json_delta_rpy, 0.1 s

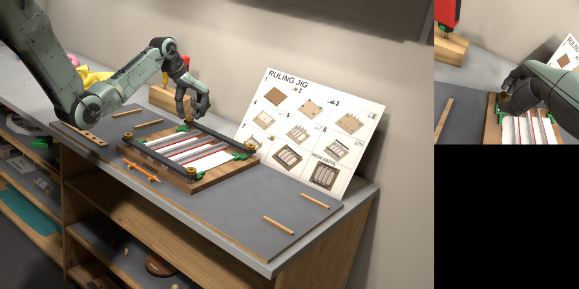R 724 19 844, -2 0 -100, 92 -39 -2, 31, tips 19 31 149, 31 81 150, 9 82 149, -13 48 76. Base. Camera -349 -937 1406, 72 55 -42, 64 -75 12

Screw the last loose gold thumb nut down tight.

{"arm": {"position": {"x": -0.4, "y": -0.4, "z": 0.1}, "rotation": {"roll": 0.1, "pitch": 0.1, "yaw": 8.0}}}
